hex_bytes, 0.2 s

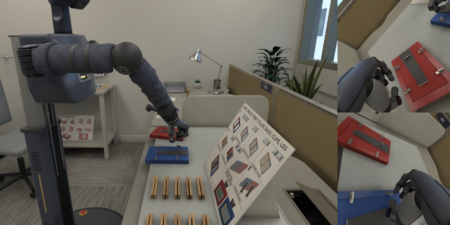R 30 454 1025, -1 100 -1, 59 1 81, 5, tips 18 32 106, 18 62 108, 7 43 74, -10 40 66, -21 39 60. L -25 423 1308, 0 100 0, -95 0 31, 6, tips 18 -32 106, 18 -62 108, 6 -44 74, -10 -40 66, -22 -39 60. Base. Camera 541, 0 29 96, 100 1 0

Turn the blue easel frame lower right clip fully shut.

7E08C18607E9805742F1C800800800800800800800800800800800800800800800800800800800800800F00800800800800800800800800800800800800800800800800800800
